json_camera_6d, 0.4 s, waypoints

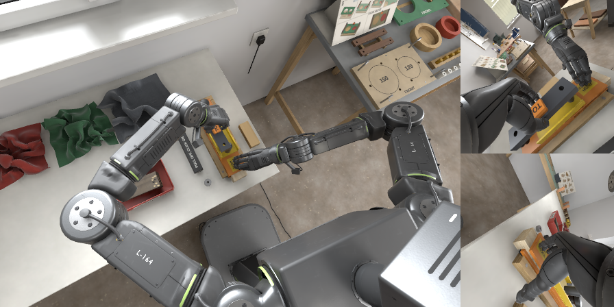R 67 27 858, -35 -8 93, -86 42 -29, 81, tips 12 -10 103, 14 90 103, 2 90 105, -11 90 102, -24 88 86. L -46 -78 765, -15 28 95, -91 35 -25, 28, tips 12 -18 104, 17 -59 105, 3 -58 105, -10 -57 102, -23 -55 92. Base. Camera 866, 15 -27 -95
{"right": {"position": [0.067, 0.027, 0.858], "rotation": [0.370, 0.904, 0.214, -0.861, 0.420, -0.286], "gripper": 0.081, "thumb": [0.012, -0.010, 0.103], "index": [0.014, 0.090, 0.103], "middle": [0.002, 0.090, 0.105], "ring": [-0.011, 0.090, 0.102], "little": [-0.024, 0.088, 0.086]}, "left": {"position": [-0.046, -0.078, 0.765], "rotation": [0.396, 0.897, -0.198, -0.905, 0.345, -0.248], "gripper": 0.028, "thumb": [0.012, -0.018, 0.104], "index": [0.017, -0.059, 0.105], "middle": [0.003, -0.058, 0.105], "ring": [-0.010, -0.057, 0.102], "little": [-0.023, -0.055, 0.092]}, "base": [0.000, 0.000, 0.000]}

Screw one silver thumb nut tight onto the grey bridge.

{"right": {"position": [0.066, 0.027, 0.864], "rotation": [0.379, 0.901, 0.212, -0.867, 0.426, -0.259], "gripper": 0.081, "thumb": [0.012, -0.011, 0.104], "index": [0.021, 0.087, 0.104], "middle": [0.005, 0.088, 0.106], "ring": [-0.011, 0.090, 0.102], "little": [-0.024, 0.087, 0.086]}, "left": {"position": [-0.021, -0.089, 0.780], "rotation": [0.396, 0.898, -0.194, -0.906, 0.348, -0.243], "gripper": 0.014, "thumb": [0.014, -0.046, 0.094], "index": [0.017, -0.044, 0.101], "middle": [0.004, -0.049, 0.102], "ring": [-0.010, -0.053, 0.101], "little": [-0.023, -0.055, 0.092]}, "base": [0.000, 0.000, 0.000]}
